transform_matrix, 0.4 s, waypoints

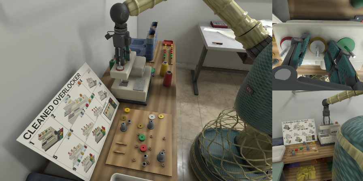R 859 -132 213, 0 0 -100, -41 -91 0, 45. Base. Camera 750 582 617, 4 -75 -66, -100 -5 0
matrix: 0.914 -0.406 -0.004 0.859 -0.406 -0.914 0.002 -0.132 -0.005 0.000 -1.000 0.213; gripper: 0.045
base: 0.000 0.000 0.000

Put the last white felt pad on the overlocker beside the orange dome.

matrix: 0.913 -0.407 -0.004 0.857 -0.407 -0.913 0.002 -0.130 -0.005 0.000 -1.000 0.257
